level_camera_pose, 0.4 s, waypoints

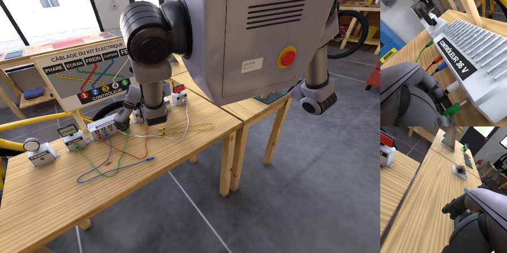R 295 458 951, -2 100 -1, -34 0 94, 96, tips 15 -12 123, 26 106 124, 5 106 125, -16 106 122, -40 102 103. L -425 624 788, 0 100 0, 82 0 57, 7, tips 15 -36 124, 21 -59 125, 5 -57 125, -12 -42 56, -28 -39 51. Base. Camera 672, -5 63 77, 100 7 0
R574614488498600499466500594096t500500500i500500500m500500500r500500500l500500500 L394656447500600500582500557007t500500500i500500500m500500500r500500500l500500500 B500500500

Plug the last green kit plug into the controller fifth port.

L393656448500600500582500557000t501490497i500505498m500504498l500500501
